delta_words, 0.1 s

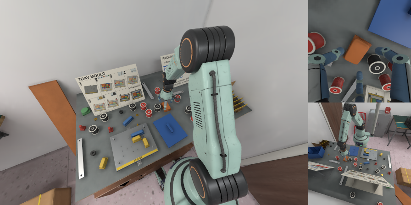R 89 642 493, 0 100 -1, -93 0 -36, 84, tips 0 -50 146, 44 25 146, -43 25 147. Base. Head -25 52. Camera 1521, 0 79 62, 100 0 0

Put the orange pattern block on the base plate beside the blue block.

R left 1 down 8 away 2 open 1t500500500i500500500m500500500 E500499
